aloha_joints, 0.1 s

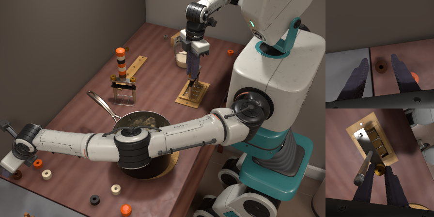R joints 102 25 -84 113 -76 96 -151, 355 -54 139, 0 0 -100, -87 49 0, 22. L joints 100 56 -121 47 -67 44 -6, 661 595 52, 56 8 -83, 14 -99 0, 48. Torso joints 326. Base. Camera -90 881 941, 38 -61 -69, -85 -53 0
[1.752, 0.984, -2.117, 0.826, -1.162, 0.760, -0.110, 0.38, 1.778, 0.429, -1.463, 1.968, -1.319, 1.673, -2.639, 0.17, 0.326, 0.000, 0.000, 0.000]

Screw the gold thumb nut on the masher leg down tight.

[1.753, 0.985, -2.117, 0.827, -1.163, 0.761, -0.110, 0.38, 1.822, 0.433, -1.508, 1.969, -1.294, 1.634, -2.178, 0.00, 0.325, 0.000, 0.000, 0.000]
